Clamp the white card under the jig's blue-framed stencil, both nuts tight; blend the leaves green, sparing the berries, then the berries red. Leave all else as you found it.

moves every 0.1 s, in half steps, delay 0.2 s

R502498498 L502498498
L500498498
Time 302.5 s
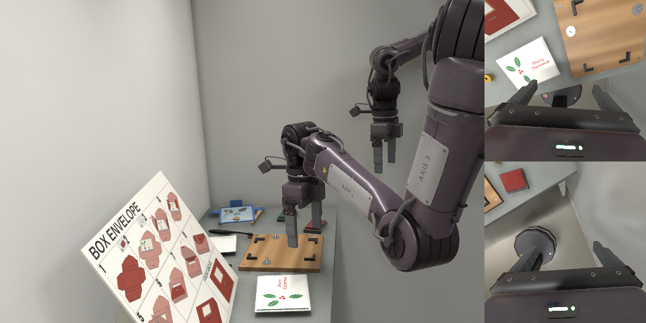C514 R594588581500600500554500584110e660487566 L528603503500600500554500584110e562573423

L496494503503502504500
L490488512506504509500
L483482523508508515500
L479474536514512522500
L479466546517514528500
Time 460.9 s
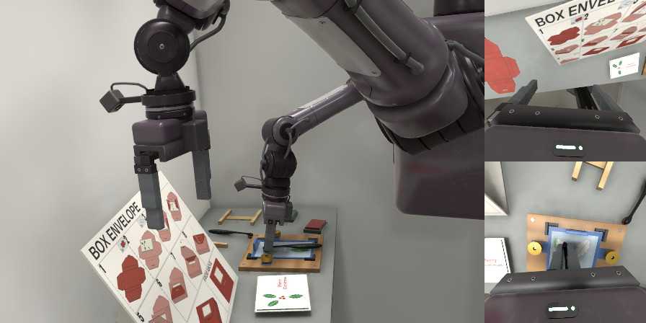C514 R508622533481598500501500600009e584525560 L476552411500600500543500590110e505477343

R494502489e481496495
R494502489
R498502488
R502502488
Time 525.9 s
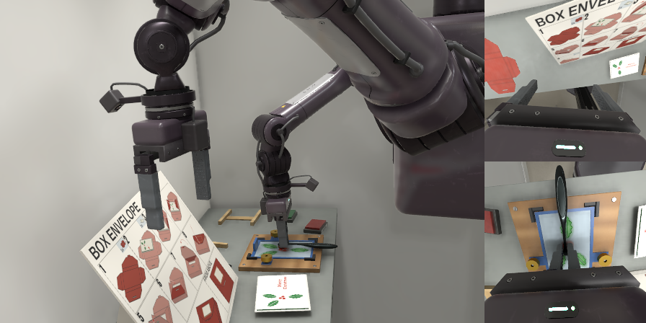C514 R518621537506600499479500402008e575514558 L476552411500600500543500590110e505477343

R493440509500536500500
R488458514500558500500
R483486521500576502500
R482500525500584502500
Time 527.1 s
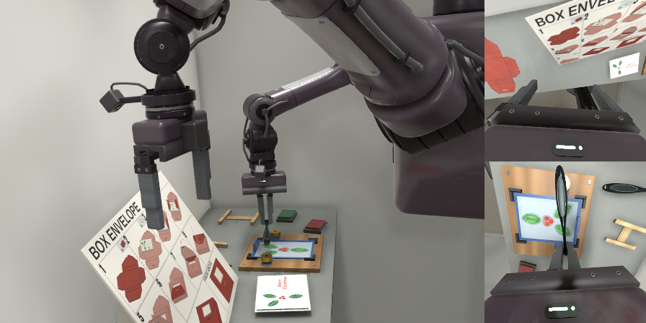C514 R508611549499600496401500511008e578515559 L477552411500600500543500590110e505477343

R483498523502584500500
R481498523500584500500e481502493
R481498523500584500500e476494492
R482496525502584500500e476502492
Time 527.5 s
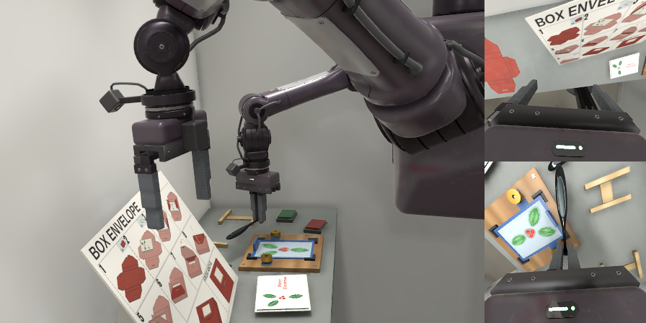C514 R503611555498600497433500574008e575518558 L476552411500600500543500590110e505477343

R484498525502584500500e476508492
R483498523500584500500e474500490
R483500523500584500500e473498486
R482502525502584500500e471510484
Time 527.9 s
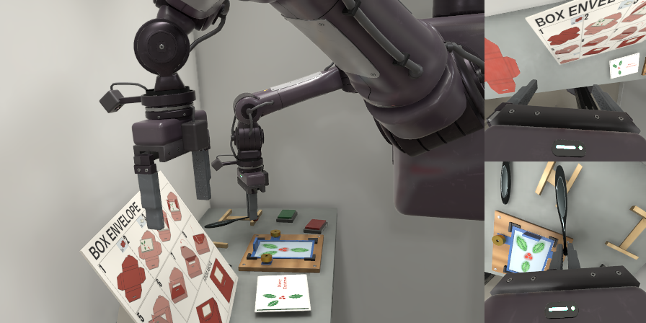C514 R499610561497600500491500600008e571518557 L476552411500600500543500590110e505477343

R483510523500580500500e467514485
R490538514500556500500e469514483
R495564507500530502500
R501562504500512502500
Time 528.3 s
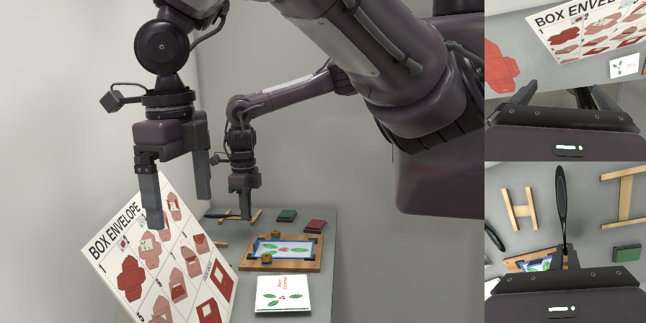C514 R495613566498600501542500591008e567519555 L476552411500600500543500590110e505477343

R502540502500504500500
R502518500
hold
hold
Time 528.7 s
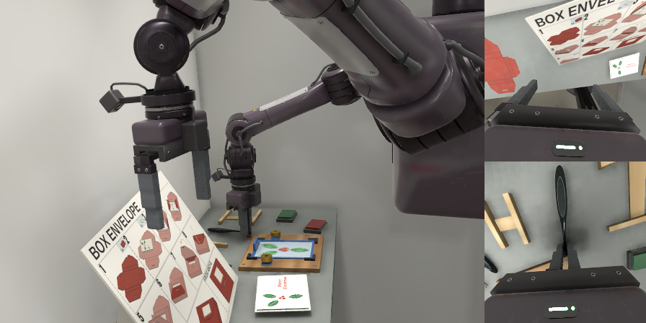C514 R494625567498600501550500586008e563525552 L476552411500600500543500590110e505477343

hold
R502498498500500500525
hold
hold
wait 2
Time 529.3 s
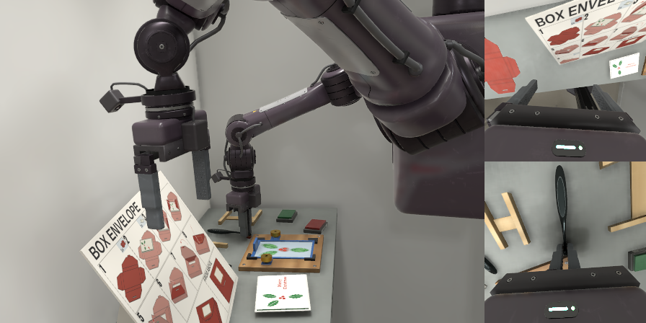C514 R494625566498600501550500586008e563525552 L476552411500600500543500590110e505477343

R504498499
hold
hold
hold
hold
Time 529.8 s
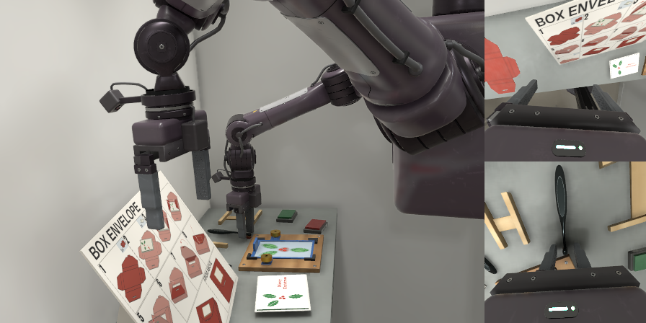C514 R495625566498600501550500586033e563525552 L476552411500600500543500590110e505477343

R502482498500500502517
R504462497
R509432491
R517410479e523448515
R530410459e528432514 Le499496504
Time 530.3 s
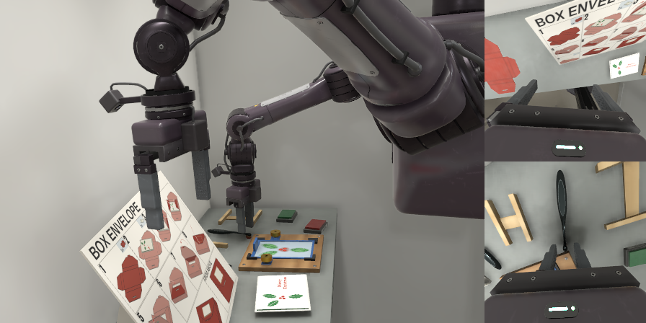C514 R495617566497600501550500586045e566521554 L476552411500600500543500590110e505477343

R542426443e534440513
R537452452500500498500e523460506
R525472468e510470500
R512488484
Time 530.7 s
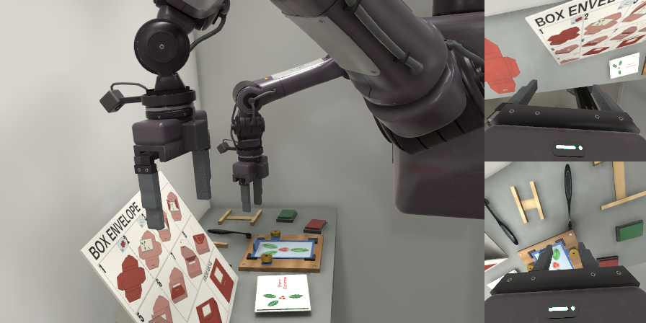C514 R501601557497600502550500586050e573511557 L477552411500600500543500590110e506477343

hold
hold
hold
hold
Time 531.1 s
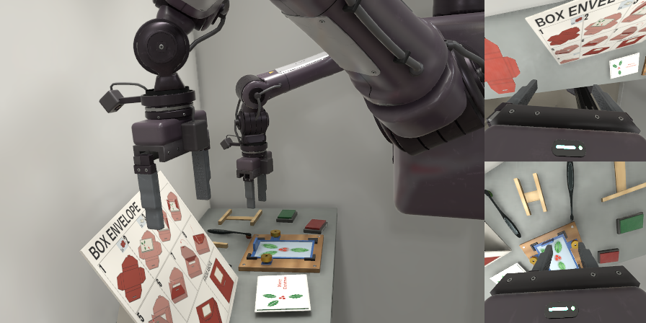C514 R503599554498600501550500586050e575507558 L476552411500600500543500590110e505477343

hold
hold
hold
hold
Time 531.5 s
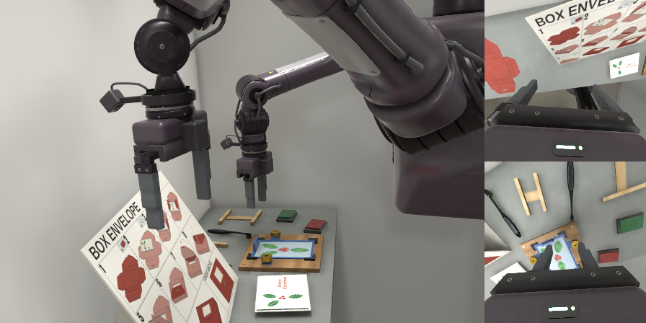C514 R503599554498600501550500586050e575507558 L477552411500600500543500590110e506477343

hold
hold
hold
hold
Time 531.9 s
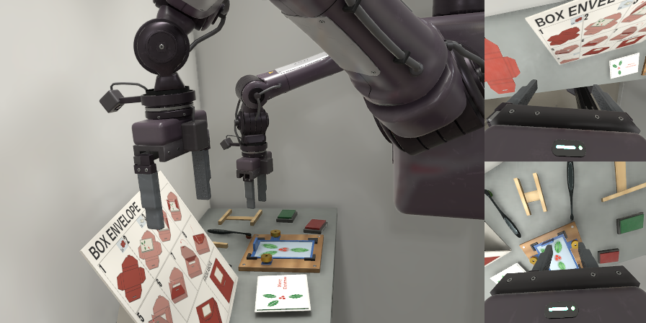C514 R503599554498600501550500586050e575507558 L476552411500600500543500590110e506477343

hold
hold
hold
hold
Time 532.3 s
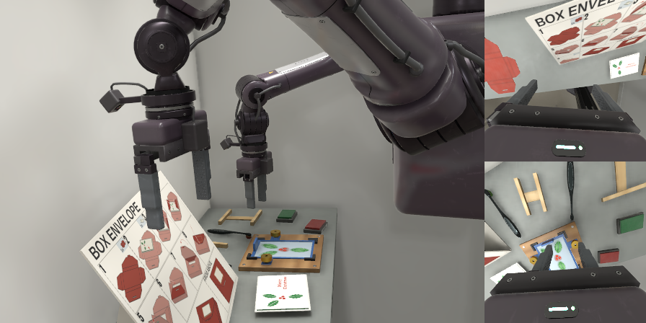C514 R503599554498600501550500586050e575507558 L476552411500600500543500590110e506477343

done
